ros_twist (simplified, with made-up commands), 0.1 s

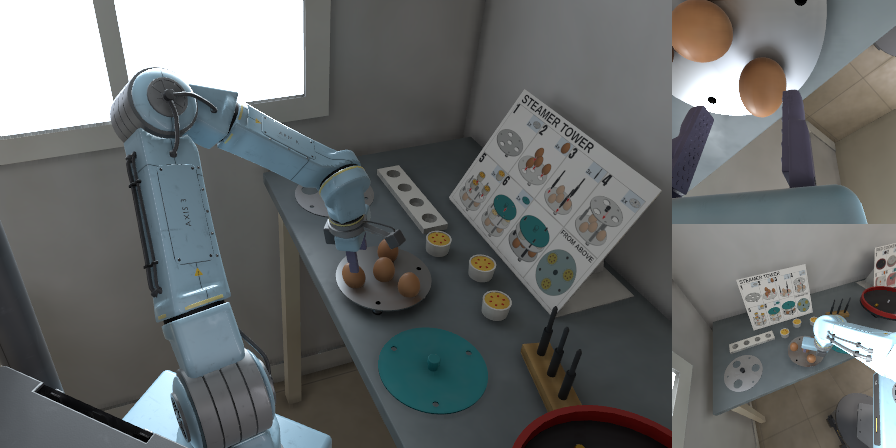R 470 -19 91, 8 -15 -99, -98 -17 -6, 55. Base. Camera -369 -338 862, 73 31 -60, 41 -91 2

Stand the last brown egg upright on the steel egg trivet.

twist: {linear: {x: 0.000, y: -0.010, z: 0.006}, angular: {x: -0.42, y: 0.05, z: 0.15}}
gripper: {position: 0.055}
cmd_vel: {linear: {x: 0.000, y: 0.000}, angular: {z: 0.00}}
